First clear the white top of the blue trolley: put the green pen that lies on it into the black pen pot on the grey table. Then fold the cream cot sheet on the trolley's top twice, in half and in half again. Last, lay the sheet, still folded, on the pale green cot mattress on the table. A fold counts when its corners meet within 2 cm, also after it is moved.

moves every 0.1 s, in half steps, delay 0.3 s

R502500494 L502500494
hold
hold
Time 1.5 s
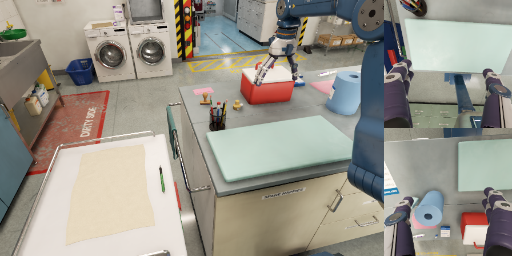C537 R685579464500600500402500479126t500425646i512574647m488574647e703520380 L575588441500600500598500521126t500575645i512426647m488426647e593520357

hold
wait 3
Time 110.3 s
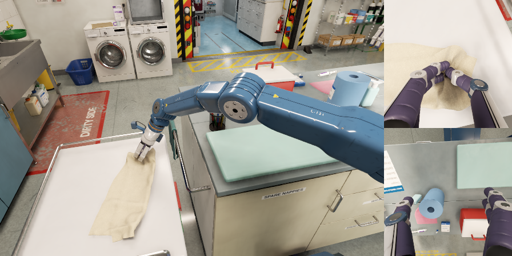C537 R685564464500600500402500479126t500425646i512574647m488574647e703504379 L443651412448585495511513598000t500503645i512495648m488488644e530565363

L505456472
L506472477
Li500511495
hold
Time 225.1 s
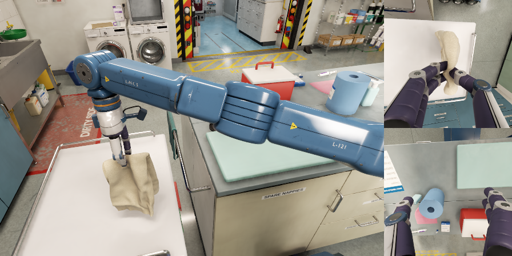C537 R685564464500600500402500479126t500425646i512574647m488574647e703504379 L452602355506599486516485403000t500509646i512495647m488496648e523553327

L505538546513500511500
L506532551522500510500
L504530550527502509500
L502530549527502507500
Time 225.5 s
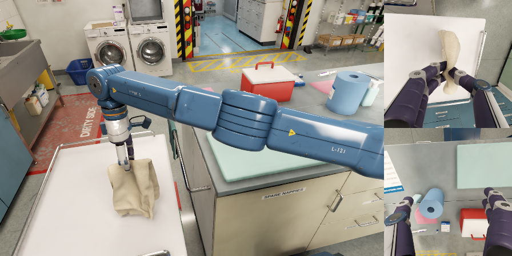C537 R685564464500600500402500479126t500425646i512574647m488574647e703504379 L450614363500599487517487402000t500509646i512495647m488496648e522556326

L502536545525500506500t500475485
L502540545523500506500
L505544542521500505500
L505546540520500505500
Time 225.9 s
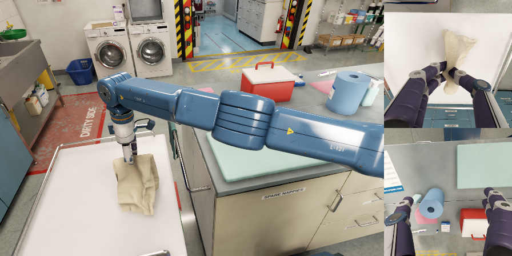C537 R685564464500600500402500479126t500425646i512574647m488574647e703504379 L449620375495600502516503401000t500509646i512495647m488496648e522557327

L505548535517500506500
L503550535515500507500
L504552533511500510500
L504554533507500511500
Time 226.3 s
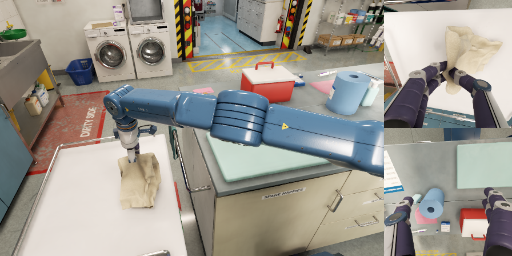C537 R685564464500600500402500479126t500425646i512574647m488574647e703504379 L447631387491598516516518403000t500509645i512495647m488496648e521560332

L504550533507500511500
L506550534511500510500
L506542534518500508500
L503526528521500507500
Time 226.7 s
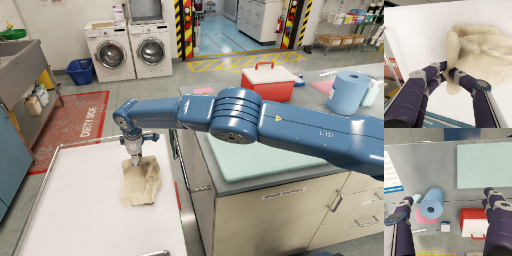C537 R685564464500600500402500479126t500425646i512574647m488574647e703504379 L445645398485596524515526404000t500509645i512495647m488496648e522565343

L506510513515500505500
L509496499
hold
L510490489
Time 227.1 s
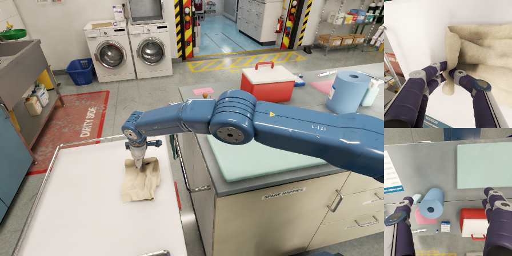C537 R685564464500600500402500479126t500425646i512574647m488574647e703504379 L443654406480592533513536408000t500509645i512495647m488496648e522570347

hold
hold
hold
L509490486
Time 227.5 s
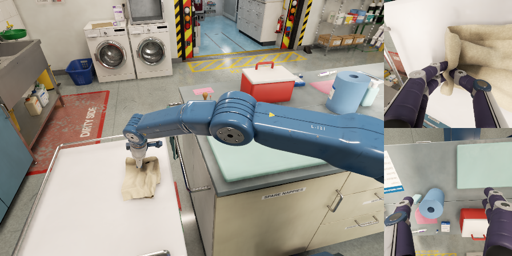C537 R685564464500600500402500479126t500425646i512574647m488574647e703504379 L443654408480591536512539409000t500509645i512495647m488496648e522570347

hold
L510490489
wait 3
L508492503515500505500
L504494520529502508500
